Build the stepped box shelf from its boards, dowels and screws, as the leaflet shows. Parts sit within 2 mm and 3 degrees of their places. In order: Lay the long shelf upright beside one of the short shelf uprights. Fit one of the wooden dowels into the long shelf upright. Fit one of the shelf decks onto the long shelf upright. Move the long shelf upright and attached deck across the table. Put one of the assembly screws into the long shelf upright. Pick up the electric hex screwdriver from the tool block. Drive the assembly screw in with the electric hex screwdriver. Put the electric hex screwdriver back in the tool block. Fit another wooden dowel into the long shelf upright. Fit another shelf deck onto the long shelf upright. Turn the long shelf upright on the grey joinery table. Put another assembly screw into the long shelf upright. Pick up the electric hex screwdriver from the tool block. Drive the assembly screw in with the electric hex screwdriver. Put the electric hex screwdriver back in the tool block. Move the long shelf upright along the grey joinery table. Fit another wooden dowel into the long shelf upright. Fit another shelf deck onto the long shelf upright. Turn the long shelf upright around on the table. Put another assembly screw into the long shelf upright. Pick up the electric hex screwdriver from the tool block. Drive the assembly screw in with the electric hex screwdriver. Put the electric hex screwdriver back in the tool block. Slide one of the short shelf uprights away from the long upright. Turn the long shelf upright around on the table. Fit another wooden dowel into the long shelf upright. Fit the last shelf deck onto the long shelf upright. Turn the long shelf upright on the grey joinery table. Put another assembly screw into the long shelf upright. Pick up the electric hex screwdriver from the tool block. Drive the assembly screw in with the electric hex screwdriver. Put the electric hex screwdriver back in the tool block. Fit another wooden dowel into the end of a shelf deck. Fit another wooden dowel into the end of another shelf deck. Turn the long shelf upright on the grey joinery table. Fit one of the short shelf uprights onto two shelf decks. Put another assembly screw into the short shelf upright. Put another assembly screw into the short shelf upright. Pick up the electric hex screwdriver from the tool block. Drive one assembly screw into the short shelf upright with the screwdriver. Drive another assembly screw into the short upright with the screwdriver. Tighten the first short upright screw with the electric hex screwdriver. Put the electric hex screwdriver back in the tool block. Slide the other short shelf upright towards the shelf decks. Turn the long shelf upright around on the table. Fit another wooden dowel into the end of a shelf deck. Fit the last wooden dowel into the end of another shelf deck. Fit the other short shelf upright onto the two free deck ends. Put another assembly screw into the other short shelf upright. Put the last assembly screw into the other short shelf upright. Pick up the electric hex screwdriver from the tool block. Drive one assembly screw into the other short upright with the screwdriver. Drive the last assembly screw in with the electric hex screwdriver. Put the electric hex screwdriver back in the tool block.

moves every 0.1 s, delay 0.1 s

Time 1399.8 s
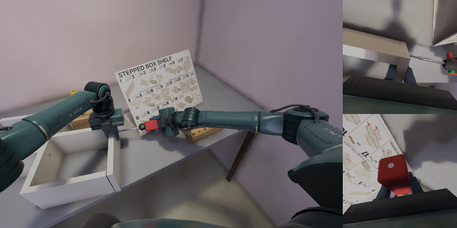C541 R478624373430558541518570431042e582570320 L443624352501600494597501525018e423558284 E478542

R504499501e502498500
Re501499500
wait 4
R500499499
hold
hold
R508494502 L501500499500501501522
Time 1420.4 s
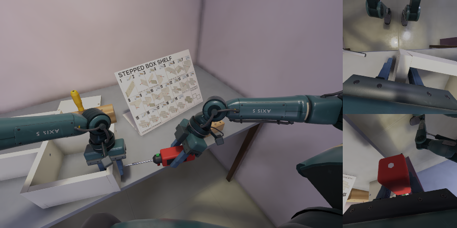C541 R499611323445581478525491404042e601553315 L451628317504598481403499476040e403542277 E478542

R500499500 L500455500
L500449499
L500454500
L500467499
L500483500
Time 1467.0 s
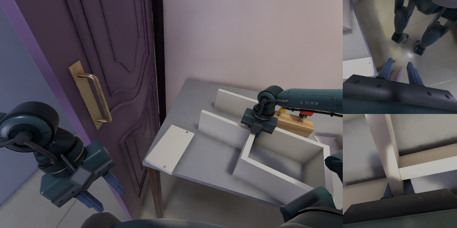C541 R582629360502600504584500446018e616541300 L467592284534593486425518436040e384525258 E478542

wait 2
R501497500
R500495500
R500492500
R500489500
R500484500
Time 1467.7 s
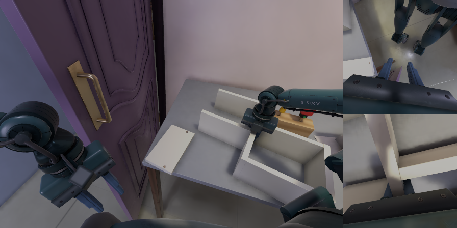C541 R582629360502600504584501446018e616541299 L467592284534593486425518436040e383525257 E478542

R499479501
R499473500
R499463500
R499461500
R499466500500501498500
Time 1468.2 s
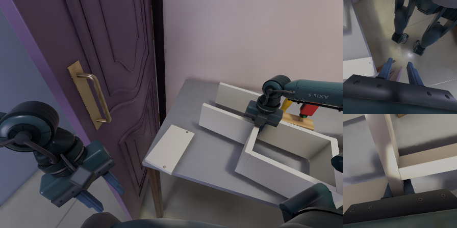C541 R582620360502600503584501447018e618539297 L467592284534593486425518436040e383525257 E478542

R499471499
R500473500
R499480499499500499500
R499489499
hold
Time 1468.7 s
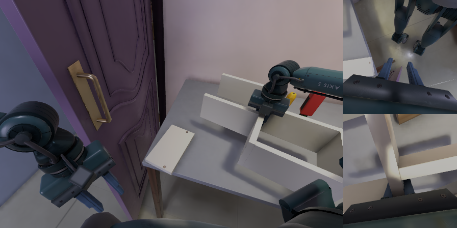C541 R582608360501600504584502446018e619538294 L467592284534593486425518436040e383525257 E478542

hold
R499493499498500497500
hold
R500493499498500497500
R500493498
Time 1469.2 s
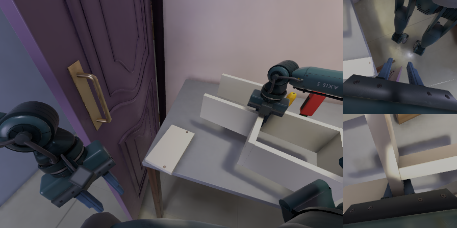C541 R581608360502600504584501446018e619538294 L467592284534593486425518436040e383525257 E478542

hold
hold
hold
R496493496498493497500
R492493493498486498500
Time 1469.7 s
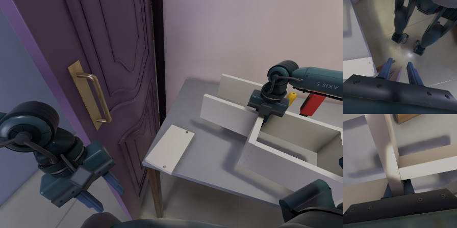C541 R582608360502600504584500446018e619538294 L467592284534593486425518436040e383525257 E478542

R488492492498481498500
R489492491499481498500
R488493491499481498500
R489493491499482498500
R488493491499482498500
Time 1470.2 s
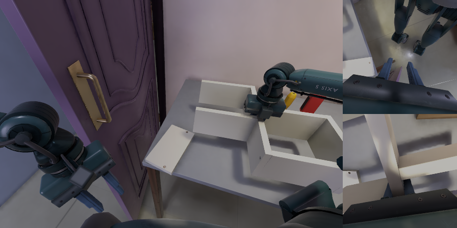C541 R576608356501600504597500477018e620538294 L467592284534593486425518436040e383525257 E478542

R489493490499481497500
R489493491500481497500
R488492491500481497500
R488492491500481498500
R488493491500481498500
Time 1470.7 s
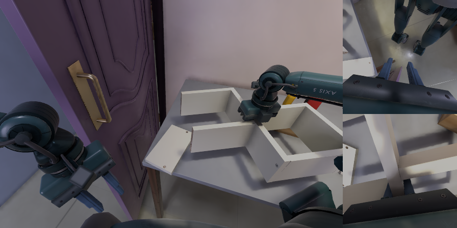C541 R569608351499600503598500519018e619539294 L467592284534593486425518436040e383525257 E478542

R489493492501482498500
R489493492501482498500
R488492492501481497500
R488493492501480497500
R488493492501480498500
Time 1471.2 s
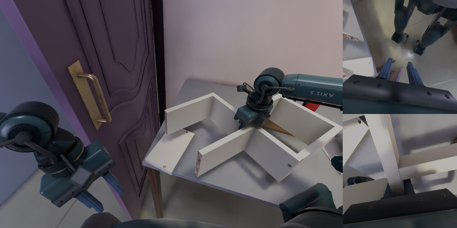C541 R564608348498600503586500550018e619539295 L467592284534593486425518436040e383525257 E478542

R489493492501481498500
R489492492502482498500
R490492493502482498500
R492493495502481499500
R495493497502480498500
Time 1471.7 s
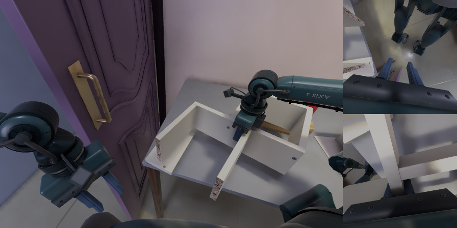C541 R557608343496600501558501582018e618539296 L467592284534593486425518436040e384525257 E478542

R498493499502481498500e500497501
R500492501503482498500e501497501
R502493506503482499500e500498501
R503493512503481499500e499499504
R504493517503481499500e497498507
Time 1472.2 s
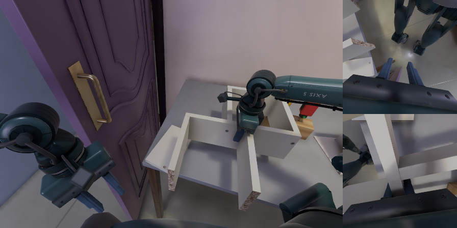C541 R557609344496600499522502598018e618539297 L467593284534593486425518436040e384525257 E478542

R505492521504482498500e496498508
R506492523504482498500e494498509
R506492523504481499500e494499509
R506493524504481499500e493499509
R506492525504481499500e492499510
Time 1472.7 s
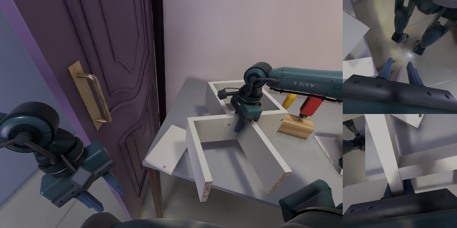C541 R560608356496600497483502599018e614538303 L467592284534593486425518436040e384525257 E478542

R506492524503482500500e492498509
R506492524504482500500e490498510
R506493524504482500500e491498510
R505492524504481500500e491499511
R505492522504483501500e491498509
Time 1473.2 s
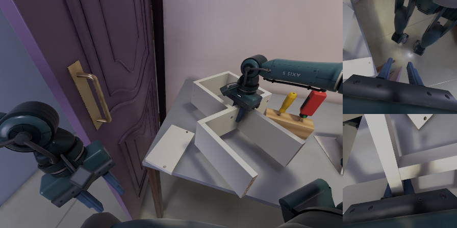C541 R563608368498600495447503585018e608537310 L467592284534593486425518436040e384525257 E478542

R504492518504487501500
R502491510504494501500
hold
hold
R499492500502500502500
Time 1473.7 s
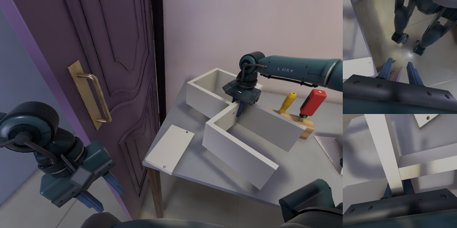C541 R565608374499600496434502575018e604537313 L467592284534593486425518436040e384525257 E478542

R499492501502499503500
R499492501503499503500
hold
hold
R499492500502500502500
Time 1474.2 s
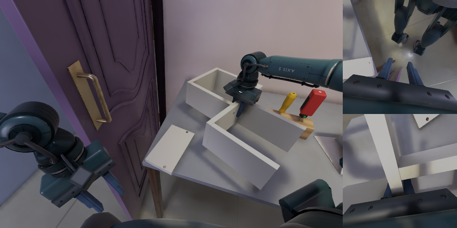C541 R565608375498600497433501574018e605537313 L467592284534593486425518436040e384525257 E478542

hold
hold
hold
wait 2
R499492500502500502500
hold
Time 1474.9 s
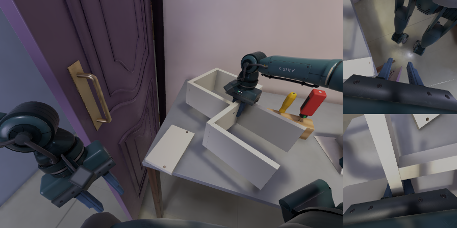C541 R565608375497600496433501574018e605537313 L467592284534593486425518436040e384525257 E478542

hold
R498502500
R499513500
R500521499
R500521499
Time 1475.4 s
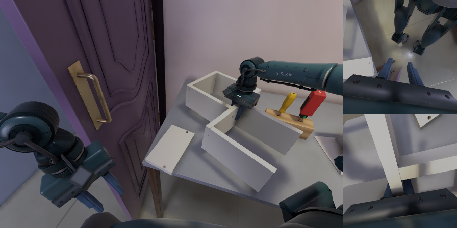C541 R565614375497600496433501574018e604539313 L467592284534593486425518436040e384525257 E478542

R499518499
R499515500
R499509500
R500505500
R500502500
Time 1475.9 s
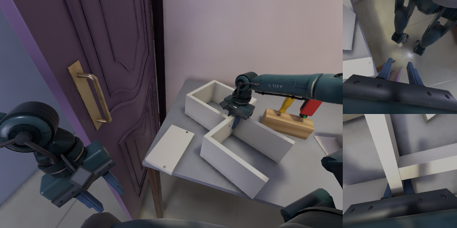C541 R565627374497600496433501574018e601543315 L467592284534593486425518436040e384525257 E478542

R499501500
R499498499
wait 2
R500494499
R500498499499499500522
R500500499
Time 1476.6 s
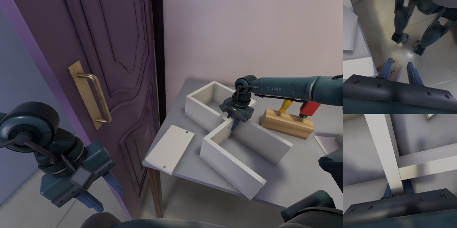C541 R565629375496600498433499575018e601544316 L467592284534593486425518436040e384525257 E478542

R501503498
hold
hold
hold
R500498499
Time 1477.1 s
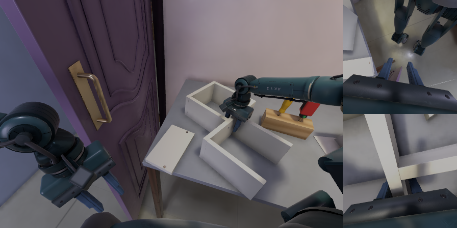C541 R565629375496600497433500574040e601544316 L467592284534593486425518436040e384525258 E478542

R500485499
R500468500
R500452501
R500446501e508482495
R500453500
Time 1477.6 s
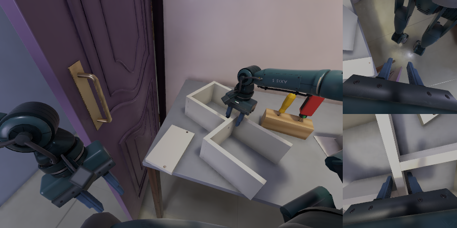C541 R565617375496600497433500574040e604541314 L467592284534593486425518436040e384525258 E478542

R499465500
R500481500
hold
hold
hold
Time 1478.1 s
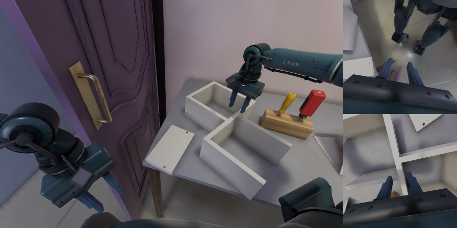C541 R565601375496600497433500574040e606536313 L467593284534593486425518436040e384525258 E478542

hold
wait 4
R489491497499501504500 L501494500499494497500
R478482495499501508500 L502488501499488494500
R467474493499501512500 L502491501499483491500
R460470491498501515500 L502498502498480490500
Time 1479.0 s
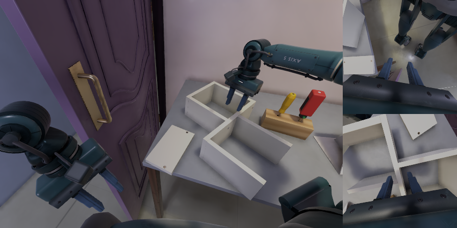C541 R558596374489599496434495575040e606536313 L468590284541591490435521427040e382525255 E478542

R456469490498501517500 L501505502498483491500
R453470489498501518500 L501509501499488493500
R452471489498501518500e498495501 L501507501499493496500
R451473489498502518500
R451475489498502519500
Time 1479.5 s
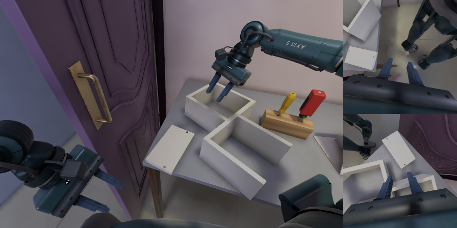C541 R534580368458590493439478576040e605533313 L469592285553585499457526414040e377530247 E478542

R454479489498501519500
R462484492499501515500
R472489494499501511500
R486494497
R496499499
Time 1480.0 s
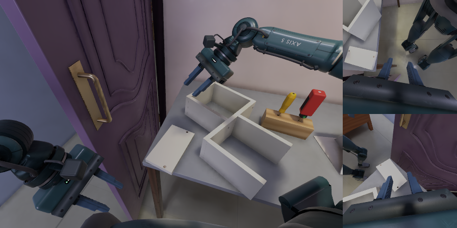C541 R514571363436576492448466578040e603534315 L469592285553585499456526414040e377530247 E478542

R500500500500500501500
hold
hold
R500500500
B498497500
B494493499
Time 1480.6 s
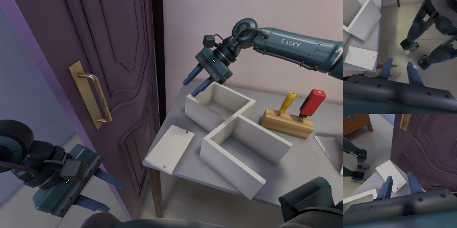C541 R513570363435575491449465579040e603535315 L469592285553585499456526414040e377530247 E478542

B489489498
B485485497
B481481496
B477476496
B474473496
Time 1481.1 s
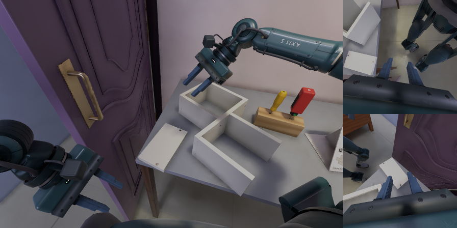C541 R513570363435575491449465579040e604535315 L469592285553585499456526414040e377530247 E478542

B471470495
B468468494
B466465494
B465464493
B464463493
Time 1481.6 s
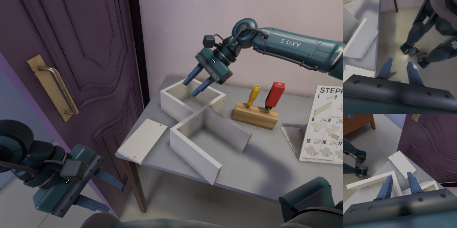C541 R513570363435575491449465579040e606535313 L469592285553585499456526414040e380530247 E478542

B463463493
B463463494
B464463494
B466464494
B467466494
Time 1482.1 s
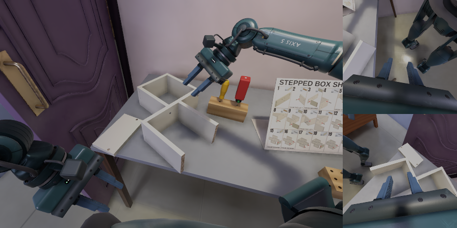C541 R513570363435575491449465578040e603535315 L469592285553585499456526414040e377530248 E478542

B469469494
B472472494
B476475495
B479478496
B483482497
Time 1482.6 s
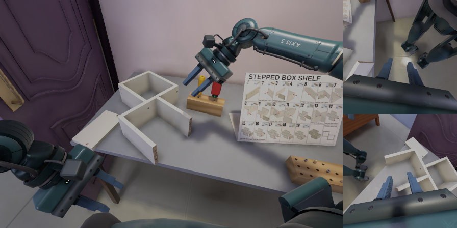C541 R513570363435575491449465578040e605535314 L469592285553585499456526414040e378530247 E478542

B487486498
B491491499
B495496499
B499498495
B503495484
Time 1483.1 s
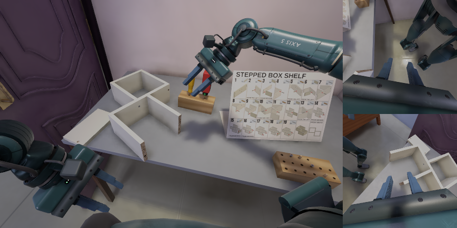C541 R513570363435575491449465579040e603535315 L468592285553585499456526414040e377530247 E478542

B505490469
B507485455
B509481443
B510478434
B510477430
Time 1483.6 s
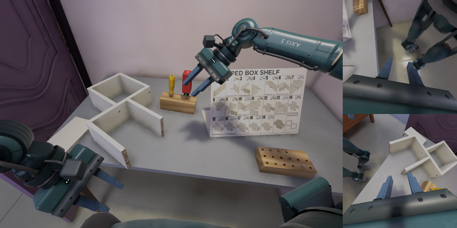C541 R513570363435575492449465579040e607534313 L469592285553585499456526414040e378530252 E478542

B510476429
B510477431
B509480437
B508483446
B506487458
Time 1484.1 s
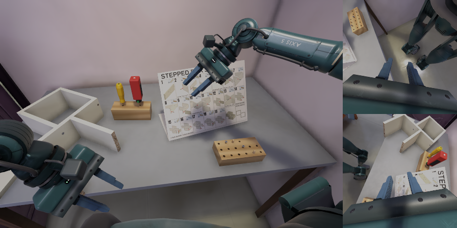C541 R513570363435575491449465579040e606535313 L469592285553585498456526414040e378530251 E478542

B504491473
B502496488
hold
hold
hold
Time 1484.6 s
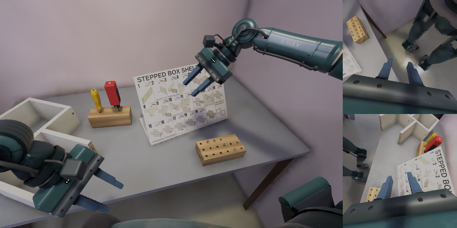C541 R513570363435575491449465579040e603535314 L469592285553585499456526414040e377530247 E478542

hold
R510513498496497499483
R520528495492493497500
R529541493490490496500
R534548492488488496500
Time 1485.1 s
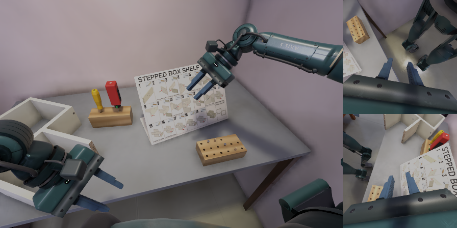C541 R518576362437576484445470578027e604536315 L469592285553585499456526414040e377530248 E478542

R535552492488488496500
R534553492488488496500
R532553492489489495500
R530551492489490495500e482516511
R525542494491491496500e481514511
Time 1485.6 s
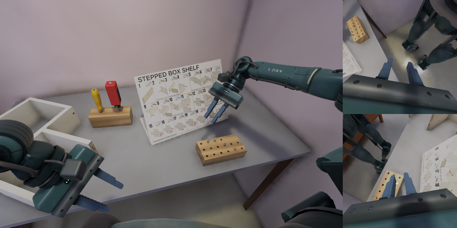C541 R536604358449573455427491568023e599545318 L469592285553585499456526414040e377530247 E478542

R518530496494494498500
R509516498497497499500
R503505499
hold
hold
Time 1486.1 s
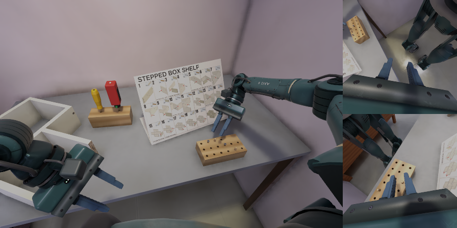C541 R543617356456570443421500561023e592550322 L469591285553585499456526414040e377530247 E478542

hold
hold
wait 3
R500509500501499499500
R499518500
R499519499501500500500
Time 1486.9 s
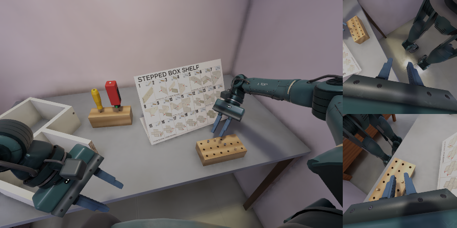C541 R543620356457571444420500561023e592551322 L469591285553585499456526414040e377530247 E478542

R499515499
R500513500
R500512500
R500507500
hold
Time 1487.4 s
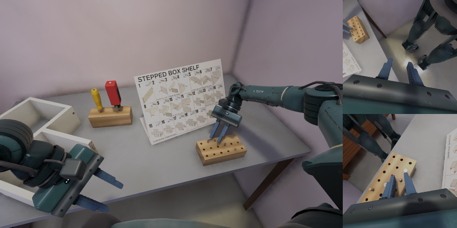C541 R543627356457571444421499561023e590555322 L469591285553585499456526414040e377530247 E478542

hold
hold
hold
R500500500500500500477
hold
hold
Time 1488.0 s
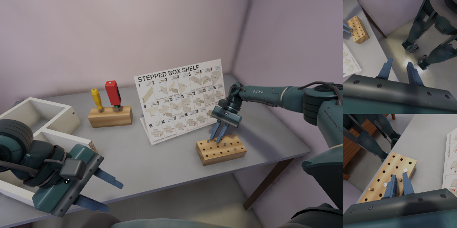C541 R543628356457571445421499561012e589555322 L469591285553585499456526414040e377530247 E478542

hold
hold
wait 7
R500493500
R500485500
R500480500
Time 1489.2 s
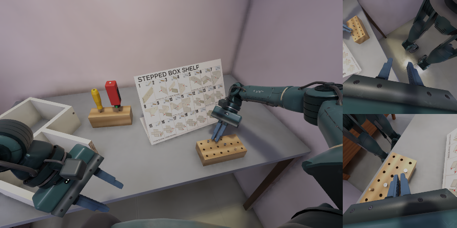C541 R543627356457571444421499561006e590555322 L469591285553585499456526414040e377530247 E478542

R500479500
R499480500
R500482500
R500490500
R500496500
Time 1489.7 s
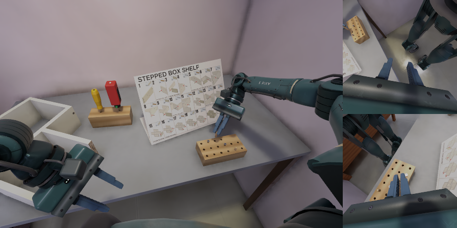C541 R543617356457571445421499561006e594550321 L469591285553585499456526414040e377530247 E478542

hold
R500500500
R497500499501499501500 L497500500
R485498494506495503500 L484501503500498503500
R471495488512490506500e506492498 L468502506500497507500
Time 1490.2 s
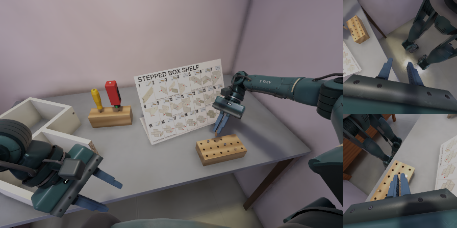C541 R542615355457572445420498560006e594549321 L467592285553585499457526414040e376530247 E478542

R458494481518485508500 L453502509499496510500
R451496476521482510500 L443503511499495513500
R449498471522482511500 L439505511499494514500e493493477
R449500469522482511500 L439506511499494514500e495494481
R449503467522482511500 L438506511499494514500e495497482
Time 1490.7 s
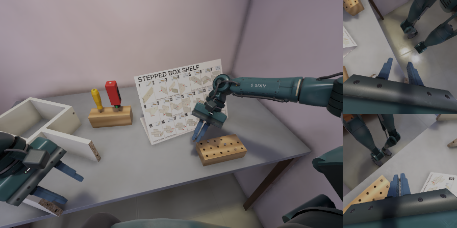C541 R518613343459582460409468527006e597547319 L440593290534594501460516410040e372527236 E478542

R449506466521483510500 L438507512499494514500e497497487
R451509465520483510500 L438508512499494514500
R451510465520483510500 L438509511500495515500
R451511466520484510500 L439510511500495514500
R450512467520484510500e466511515 L441510511499495513500
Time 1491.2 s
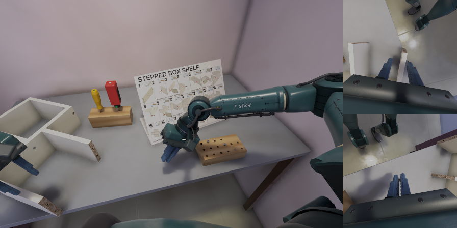C541 R494617326454586477415450486006e591549323 L410597295512599502467506406040e371527228 E478542

R450515468519483509500e460514515 L452508509499495511500
R449516470519483509500e455520512 L466506506500497509500
R448517472520484509500 L482504503
R447517475520485510500 L494501501500499502500
R446518479520484510500
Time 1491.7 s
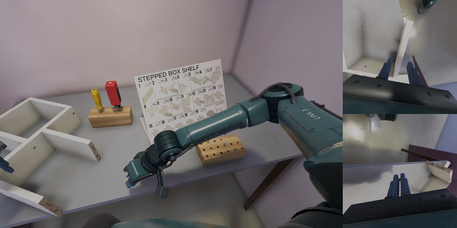C541 R464626307442581493438451439006e568559329 L388601299495600501472500404040e370528228 E478542

R445519483520484509500
R443519487520485509500
R444518490519486508500
R454516494516488507500
R467512498512491505500
